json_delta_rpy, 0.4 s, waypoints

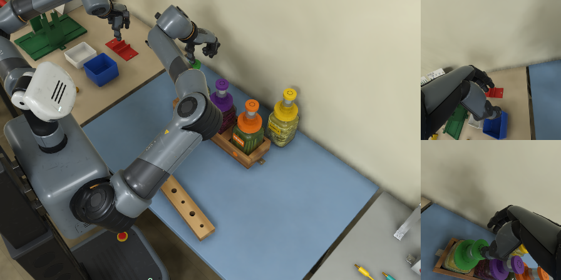R 589 141 261, -1 -1 -100, 100 1 -1, 48, tips 16 14 123, 26 78 125, 6 79 125, -13 40 65. L 442 411 252, 1 0 -100, -71 -71 -1, 48, tips 17 -14 124, 26 -78 125, 6 -79 125, -13 -40 66. Base. Camera -1 -706 1207, 35 47 -81, 81 -58 1

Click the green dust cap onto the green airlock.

{"right": {"position": {"x": 7.8, "y": -0.8, "z": -12.5}, "rotation": {"roll": 0.1, "pitch": -0.2, "yaw": 0.0}, "thumb": {"thumb_x": 0.0, "thumb_y": 0.9, "thumb_z": 0.0}, "index": {"index_x": -0.5, "index_y": -0.3, "index_z": 0.0}, "middle": {"middle_x": 0.0, "middle_y": -0.4, "middle_z": -0.1}, "ring": {"ring_x": -0.1, "ring_y": 0.3, "ring_z": 1.6}}, "left": {"position": {"x": 0.0, "y": -0.2, "z": 0.0}, "grip": 0.49, "thumb": {"thumb_x": 0.1, "thumb_y": -0.4, "thumb_z": 0.0}, "index": {"index_x": -0.5, "index_y": -0.1, "index_z": 0.0}, "middle": {"middle_x": 0.0, "middle_y": 0.1, "middle_z": 0.0}, "ring": {"ring_x": -0.1, "ring_y": 0.0, "ring_z": 0.1}}}
